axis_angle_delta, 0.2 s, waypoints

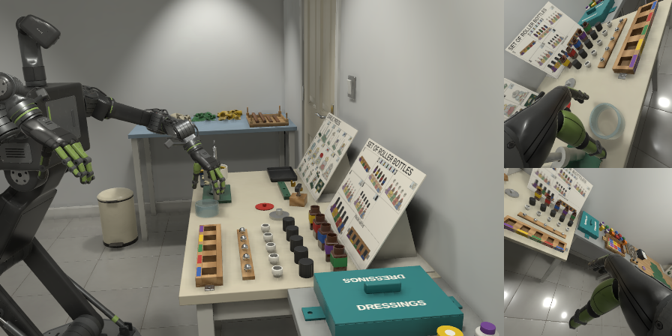R 364 -426 312, -1 0 -100, 100 0 -1, 96, tips 15 -12 123, 21 106 124, 4 106 125, -13 107 122, -28 104 102. L 514 154 90, -1 0 -100, -92 39 1, 96, tips 15 10 124, 24 -104 125, 7 -104 125, -10 -40 66, -21 -39 60. Base. Camera 965 -1310 597, -18 94 -28, 98 18 -3

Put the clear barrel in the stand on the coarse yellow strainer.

right position: 0.0 0.0 0.0; rotation: 0.98 0.16 0.06 0.1; thumb: 0.0 0.0 0.0
left position: 0.0 -1.2 -2.5; thumb: 0.0 -0.1 0.0; index: 0.0 0.0 0.0; middle: 0.0 0.0 0.0; ring: 0.0 0.0 0.0; little: 0.0 0.0 0.0
base: 0.0 0.0 0.0
